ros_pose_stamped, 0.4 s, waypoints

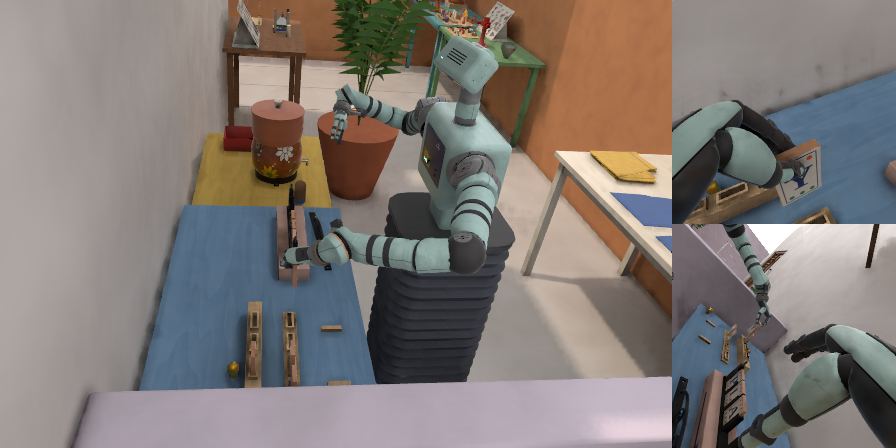R 314 -315 322, 18 50 -85, 28 80 53, 81, tips 13 -10 103, 18 89 104, 3 90 105. L 492 272 238, 0 -57 -82, -100 0 0, 6, tips 13 -31 105, 17 -49 105, 3 -49 106. Base. Camera 595 1384 1113, -15 -82 -55, -99 12 9
right_pose: {position: {x: 0.3140, y: -0.3151, z: 0.3217}, orientation: {x: 0.164, y: 0.947, z: 0.272, w: 0.049}}
right_gripper: {position: 0.0806}
right_thumb: {thumb_x: 0.0127, thumb_y: -0.0105, thumb_z: 0.1033}
right_index: {index_x: 0.0178, index_y: 0.0891, index_z: 0.1042}
right_middle: {middle_x: 0.0034, middle_y: 0.0897, middle_z: 0.1052}
left_pose: {position: {x: 0.4921, y: 0.2721, z: 0.2384}, orientation: {x: 0.676, y: -0.674, z: 0.213, w: 0.210}}
left_gripper: {position: 0.0060}
left_thumb: {thumb_x: 0.0130, thumb_y: -0.0307, thumb_z: 0.1048}
left_index: {index_x: 0.0171, index_y: -0.0494, index_z: 0.1054}
left_middle: {middle_x: 0.0033, middle_y: -0.0490, middle_z: 0.1056}
base: {forward: 0.0000, left: 0.0000, turn_left: 0.000}

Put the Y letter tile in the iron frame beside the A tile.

right_pose: {position: {x: 0.3142, y: -0.3153, z: 0.3216}, orientation: {x: 0.164, y: 0.947, z: 0.273, w: 0.049}}
right_thumb: {thumb_x: 0.0126, thumb_y: -0.0103, thumb_z: 0.1033}
right_index: {index_x: 0.0178, index_y: 0.0890, index_z: 0.1043}
right_middle: {middle_x: 0.0034, middle_y: 0.0896, middle_z: 0.1053}
left_pose: {position: {x: 0.4840, y: 0.1263, z: 0.2401}, orientation: {x: 0.675, y: -0.673, z: 0.213, w: 0.212}}
left_gripper: {position: 0.0000}
left_thumb: {thumb_x: 0.0145, thumb_y: -0.0462, thumb_z: 0.0992}
left_index: {index_x: 0.0168, index_y: -0.0415, index_z: 0.1021}
left_middle: {middle_x: 0.0036, middle_y: -0.0435, middle_z: 0.1035}
base: {forward: 0.0001, left: -0.0001, turn_left: 0.000}
